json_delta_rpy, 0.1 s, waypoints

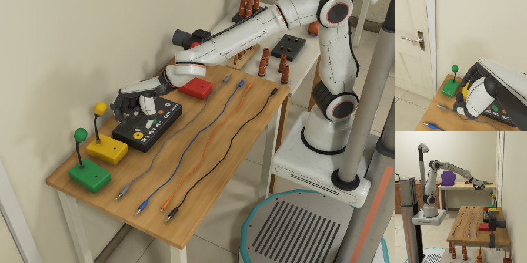R 558 442 261, 7 37 -93, 100 -2 7, 9, tips 25 45 154, 25 89 157, 9 62 105, -14 57 94, -30 55 85. Base. Camera -167 1274 1266, 37 -63 -69, -87 -50 0

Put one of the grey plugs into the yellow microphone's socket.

{"arm": {"position": {"x": 0.5, "y": -0.9, "z": -0.5}, "rotation": {"roll": 0.1, "pitch": 0.0, "yaw": 0.0}, "grip": 0.06, "thumb": {"thumb_x": 0.0, "thumb_y": -0.6, "thumb_z": -1.0}, "index": {"index_x": 0.5, "index_y": 0.3, "index_z": -0.4}, "middle": {"middle_x": -0.1, "middle_y": 0.1, "middle_z": 0.2}, "ring": {"ring_x": 0.0, "ring_y": 0.1, "ring_z": 0.2}, "little": {"little_x": 0.2, "little_y": 0.1, "little_z": -0.1}}, "base": {"forward": 5.2, "left": -3.4, "turn_left": 1.2}}
